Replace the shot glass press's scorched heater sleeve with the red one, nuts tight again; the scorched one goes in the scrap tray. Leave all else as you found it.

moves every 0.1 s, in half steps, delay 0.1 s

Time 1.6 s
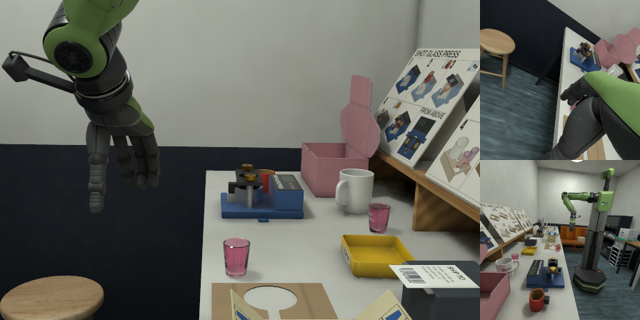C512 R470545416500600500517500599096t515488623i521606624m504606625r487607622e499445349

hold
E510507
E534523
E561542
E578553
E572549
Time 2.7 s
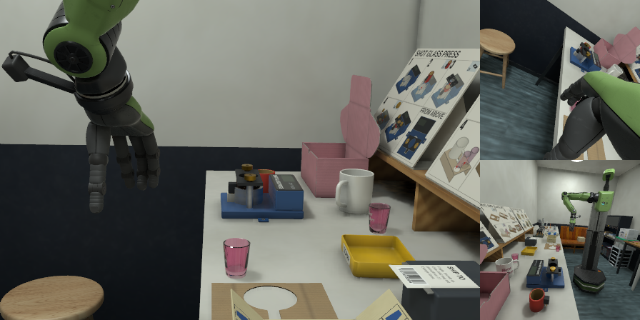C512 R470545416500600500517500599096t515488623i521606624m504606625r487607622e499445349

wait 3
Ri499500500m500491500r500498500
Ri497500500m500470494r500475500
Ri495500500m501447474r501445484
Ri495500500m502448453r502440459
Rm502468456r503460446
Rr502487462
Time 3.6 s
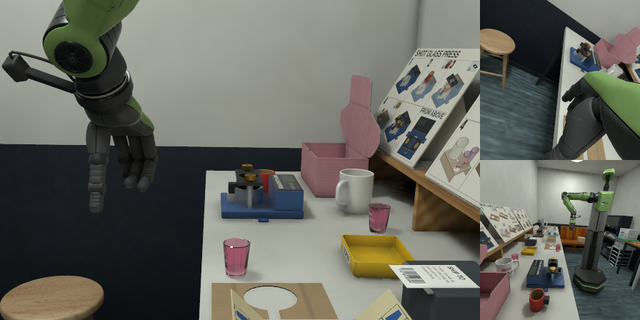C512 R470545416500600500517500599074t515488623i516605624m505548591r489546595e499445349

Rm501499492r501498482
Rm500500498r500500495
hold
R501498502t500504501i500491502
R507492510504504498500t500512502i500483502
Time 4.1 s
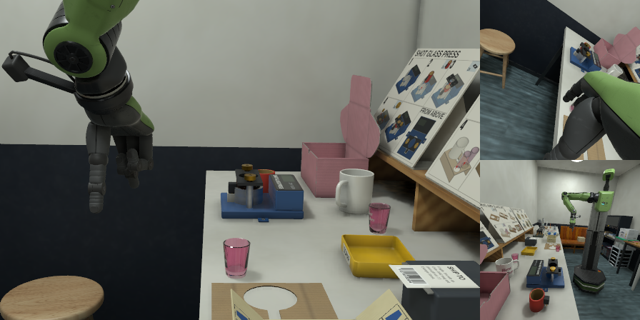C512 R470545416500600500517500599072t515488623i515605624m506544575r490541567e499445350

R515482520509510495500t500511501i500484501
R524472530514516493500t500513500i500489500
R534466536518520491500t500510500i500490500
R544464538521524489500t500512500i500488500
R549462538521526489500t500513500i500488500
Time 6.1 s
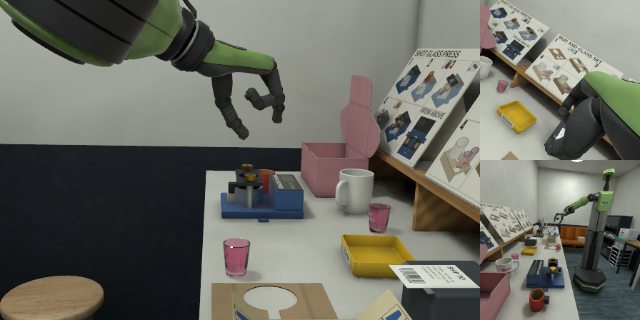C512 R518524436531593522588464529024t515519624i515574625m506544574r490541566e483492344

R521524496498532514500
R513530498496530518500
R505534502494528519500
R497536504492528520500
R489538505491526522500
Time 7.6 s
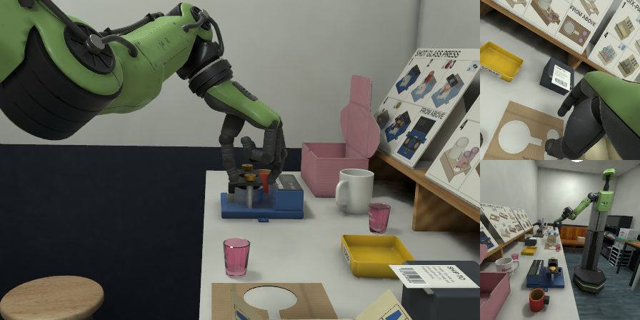C512 R515543437500600500599500484024t515519624i515574625m506544574r490541566e469506370

B500500527
R498500501 B501500545
R497500504 B501500557
B501500563
R498498501 B501500561
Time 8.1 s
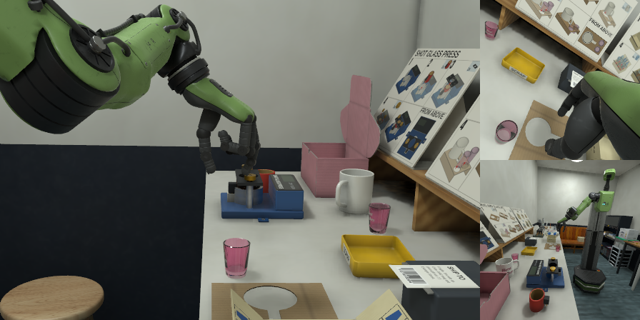C512 R500543457500600500600500498024t515519624i515574625m506544574r490541566e463506387

B501500551
B501500536
B500500517
B503500503
R502500498 B510500496
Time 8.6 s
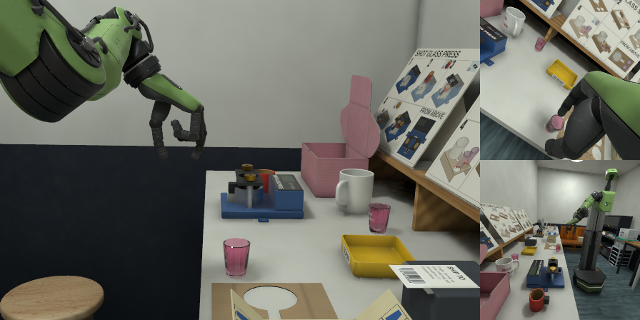C512 R483543475500600500599500512024t515519624i515574625m506544574r490541566e458506398

R502502500 B520500493
B529500491
B537500489
B544499487
B551499484
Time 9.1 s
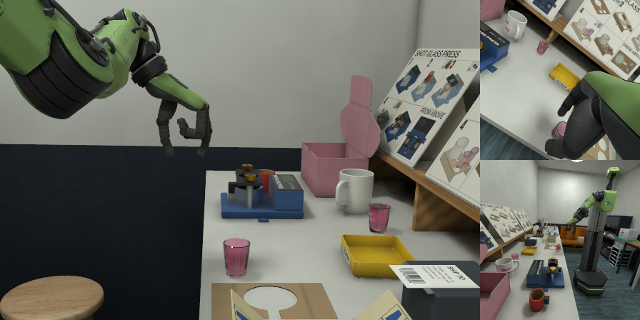C512 R485543485500600500600500509024t515519624i515574625m506544574r490541566e459506411

R500500500 B557499484
B562499483
B566499481
B569499481
B570499480
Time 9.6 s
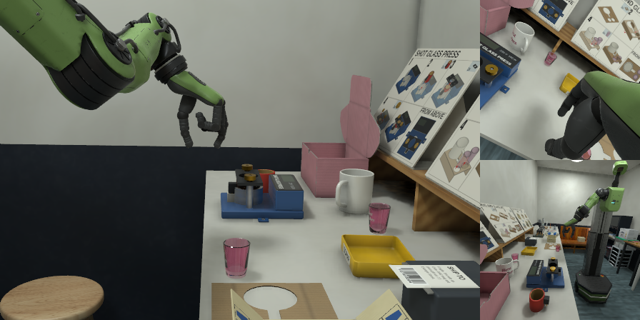C512 R492543509500600500600500503024t515519624i515574625m506544574r490541566e460506438

B571499479
B570498479
B568499480
B566499483
B562499483
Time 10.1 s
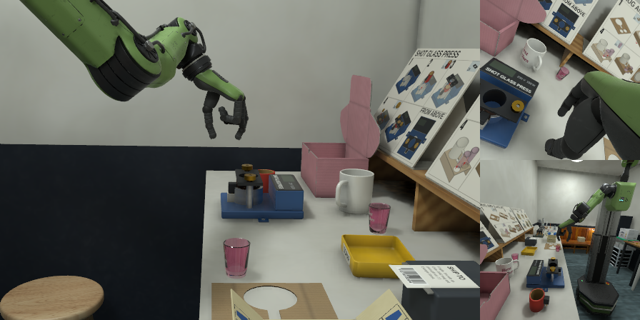C512 R501543534500600500600500496024t515519624i515574625m506544574r490541566e464506462

B557499483
B550499486
B543499488
B536499490
B528499493
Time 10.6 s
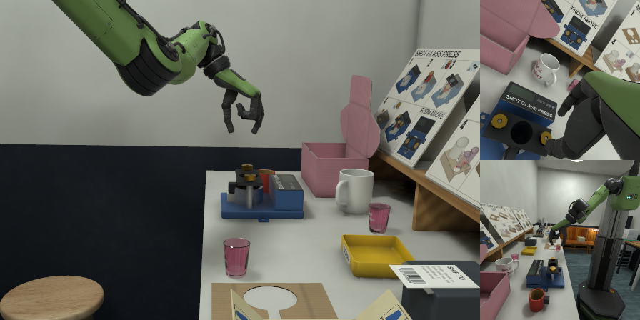C512 R510543557500600500599500489024t515519624i515574625m506544574r490541566e469506488

B519500496
B510500499
hold
hold
hold
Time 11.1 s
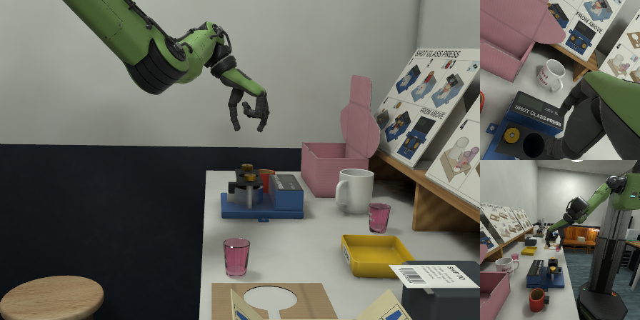C512 R512543562500600500599500488024t515519624i515574625m506544574r490541566e470506493

hold
hold
hold
R499510498e500510500
R499526498e500526500
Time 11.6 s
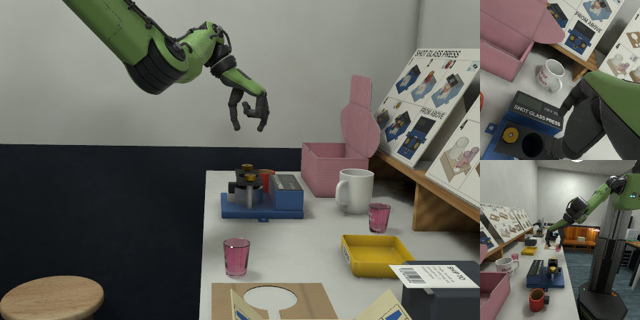C512 R512543562500600500599500488024t515519624i515574625m506544574r490541566e470506493

R500540500e500540500
R499546503e500544500
R499542503e500542500
R500530500e501534502
Re503518501
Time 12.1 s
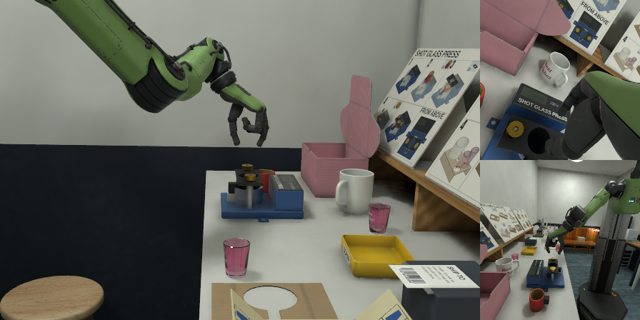C512 R512554562500600500599500488024t515519624i515574625m506544574r490541566e470517493

hold
R498498501
hold
hold
R500506491500506500500
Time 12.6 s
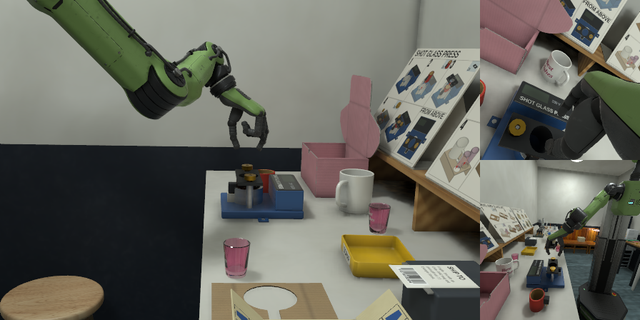C512 R512555562500600500599500488024t515519624i515574625m506544574r490541566e470517493

R502510481500514500500
R503512474500524500500
R505514469500530500500
R506518466500532500500
R506518466500534500500
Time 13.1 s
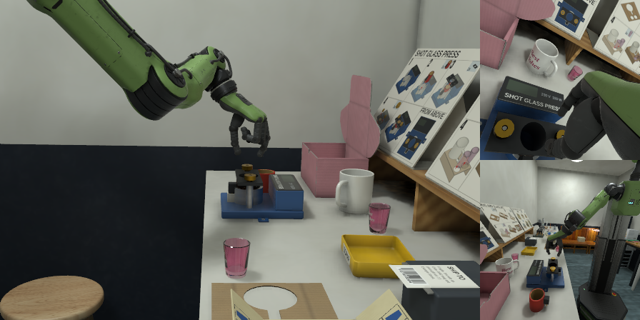C512 R513558556499600500595501470024t515519624i515574625m506544574r490541566e470518491

R505516469500534500500
R504514471497532499500
R503516474497528499500
R502518479499520498500
R500520487499504498500
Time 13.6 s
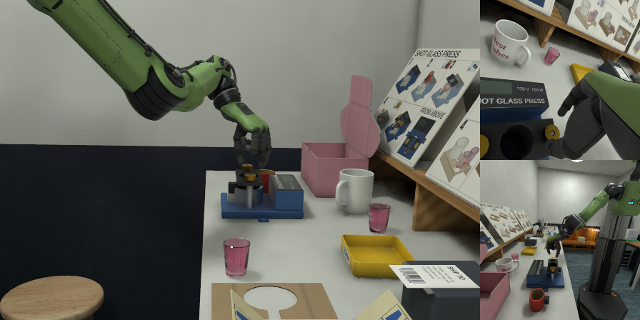C512 R514562548500600500583500444024t515519624i515574625m506544574r490541566e470518492

R501520493498490501500
R501518497500484500500
R499518498500484500500
R500518500500486500500
R500516500500488500500
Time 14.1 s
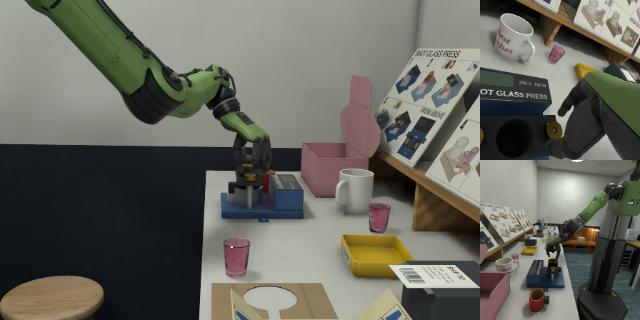C512 R515567547500600499588499452024t515519624i515574625m506544574r490541566e469519489

R498510501
hold
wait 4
R500502500
R501504502
R501506502500498500500
